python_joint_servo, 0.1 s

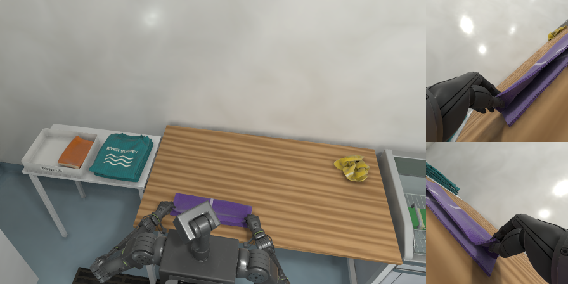R joints -11 36 -17 112 16 -10 15, 485 -195 38, 60 29 -74, 69 28 67, 0, tips 12 31 105, 18 43 106, 3 40 106, -11 38 102, -23 40 92. L joints -8 44 -20 107 -7 -3 47, 497 202 35, 60 -29 -75, -69 28 -66, 0, tips 13 -35 106, 19 -46 107, 4 -45 108, -10 -38 102, -23 -40 92. Torso joints 734. Base. Camera -530 -106 1651, 69 7 -72, 14 -99 3
right.servo_j([-0.195, 0.635, -0.295, 1.956, 0.279, -0.169, 0.268])
right.gripper.move(0.000)
right.move_thumb(0.012, 0.031, 0.105)
right.move_index(0.018, 0.043, 0.106)
right.move_middle(0.003, 0.040, 0.106)
right.move_ring(-0.011, 0.038, 0.102)
right.move_little(-0.023, 0.040, 0.092)
left.servo_j([-0.140, 0.763, -0.355, 1.860, -0.117, -0.056, 0.813])
left.gripper.move(0.000)
left.move_thumb(0.013, -0.035, 0.106)
left.move_index(0.019, -0.046, 0.107)
left.move_middle(0.004, -0.045, 0.108)
left.move_ring(-0.010, -0.038, 0.102)
left.move_little(-0.023, -0.040, 0.092)
torso.move(0.734)
base.move(0.000, 0.000, 0.000)

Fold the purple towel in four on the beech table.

right.servo_j([-0.225, 0.616, -0.287, 1.938, 0.262, -0.114, 0.252])
right.move_thumb(0.017, 0.065, 0.087)
right.move_index(0.016, 0.023, 0.096)
right.move_middle(0.005, 0.029, 0.100)
right.move_ring(-0.011, 0.039, 0.102)
right.move_little(-0.023, 0.041, 0.092)
left.servo_j([-0.182, 0.713, -0.315, 1.845, -0.149, -0.015, 0.789])
left.move_thumb(0.017, -0.072, 0.086)
left.move_index(0.016, -0.023, 0.096)
left.move_middle(0.004, -0.030, 0.100)
left.move_ring(-0.011, -0.038, 0.102)
